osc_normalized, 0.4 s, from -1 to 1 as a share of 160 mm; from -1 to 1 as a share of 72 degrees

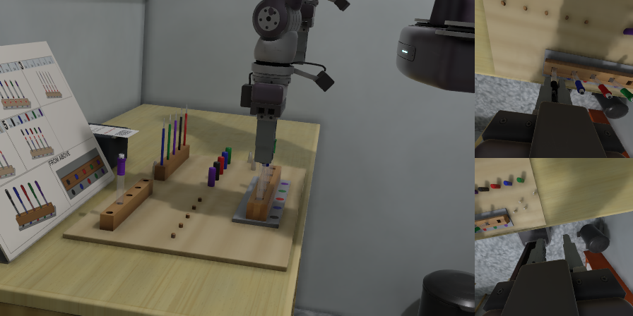R 348 -321 258, 0 0 -100, 0 -100 0, 34. L 359 106 127, -1 0 -100, 1 -100 0, 13. Base. Camera 256 1071 369, 15 -96 -25, -98 -17 9

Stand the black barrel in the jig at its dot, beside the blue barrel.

[0.000, 0.000, 0.000, 0.000, 0.000, 0.000, 0.27, -0.007, -0.002, -0.062, 0.000, 0.000, 0.000, 1.00, 0.000, 0.000, 0.000]
